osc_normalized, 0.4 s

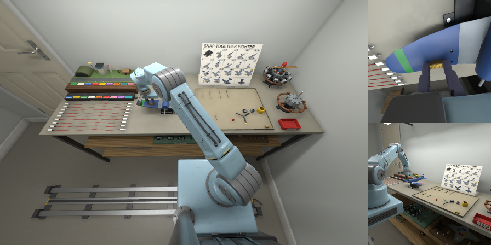R 561 417 92, -6 0 -100, 0 -100 1, 24. Base. Camera 8 184 722, 53 0 -85, -1 -100 0

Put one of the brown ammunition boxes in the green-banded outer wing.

[-0.015, 0.004, -0.022, 0.000, -0.048, 0.001, 1.00, 0.000, 0.000, 0.000]
